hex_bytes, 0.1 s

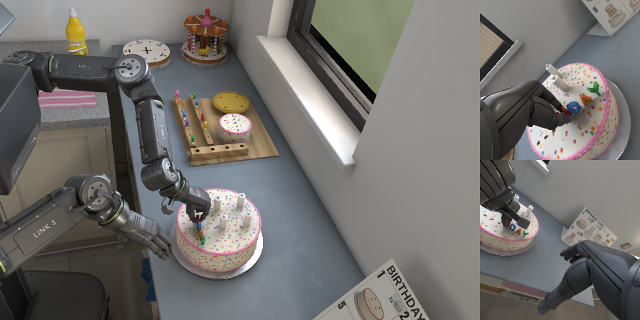R -114 777 555, 0 100 0, 100 0 2, 81, tips 13 -10 103, 18 89 104, 3 90 105, -11 90 102, -24 88 86. L -3 905 750, 3 100 0, -96 3 -26, 0, tips 13 -30 105, 13 -47 106, 5 -37 56, -8 -35 49, -18 -34 45. Base. Camera 1909, 8 67 74, 99 -12 0

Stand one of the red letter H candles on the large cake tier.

800800800800800800000800800800800800800800800800800800800800800800800800806800800800FFF7FE8168068007ED806800800800800800800800800800800800800
